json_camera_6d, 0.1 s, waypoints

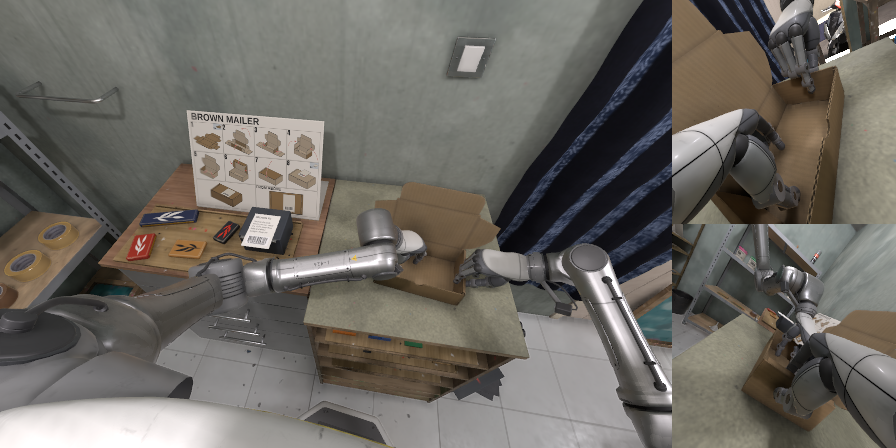R 322 147 693, -38 49 79, -87 -48 -12, 0, tips 17 42 132, 18 62 135, 7 49 68, -11 46 60. L 191 116 755, 1 64 77, -90 34 -27, 39, tips 12 -13 134, 16 -88 135, 7 -47 80, -11 -43 71. Base. Head 15 50. Camera 1540, 0 -64 -77
{"right": {"position": [0.322, 0.147, 0.693], "rotation": [-0.323, 0.726, -0.607, -0.867, -0.484, -0.117], "gripper": 0.000, "thumb": [0.017, 0.042, 0.132], "index": [0.018, 0.062, 0.135], "middle": [0.007, 0.049, 0.068], "ring": [-0.011, 0.046, 0.060]}, "left": {"position": [0.191, 0.116, 0.755], "rotation": [0.432, 0.693, -0.577, -0.902, 0.339, -0.268], "gripper": 0.039, "thumb": [0.012, -0.013, 0.134], "index": [0.016, -0.088, 0.135], "middle": [0.007, -0.047, 0.080], "ring": [-0.011, -0.043, 0.071]}, "base": [0.000, 0.000, 0.000], "head": [0.262, 0.873]}

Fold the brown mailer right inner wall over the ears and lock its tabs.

{"right": {"position": [0.322, 0.145, 0.693], "rotation": [-0.324, 0.726, -0.607, -0.864, -0.488, -0.122], "gripper": 0.001, "thumb": [0.015, 0.064, 0.123], "index": [0.023, 0.033, 0.120], "middle": [0.007, 0.049, 0.068], "ring": [-0.011, 0.045, 0.062]}, "left": {"position": [0.187, 0.126, 0.765], "rotation": [0.432, 0.692, -0.578, -0.902, 0.318, -0.294], "gripper": 0.043, "thumb": [0.012, -0.009, 0.134], "index": [0.017, -0.091, 0.136], "middle": [0.007, -0.047, 0.080], "ring": [-0.011, -0.044, 0.072]}, "base": [0.000, 0.000, 0.000], "head": [0.255, 0.871]}
